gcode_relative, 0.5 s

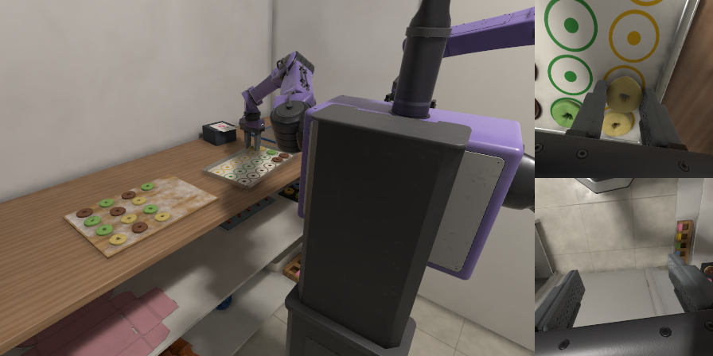R 355 55 267, 0 0 -100, 0 100 0, 94. L 451 654 38, 0 0 -100, -1 100 0, 38. Base. Camera -547 -98 534, 74 50 -46, 57 -82 2

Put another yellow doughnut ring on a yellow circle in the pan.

T2 G91 G1 X0.7 Y0.3 Z-9.6 A0.4 B0.2 C0.0 S53.0
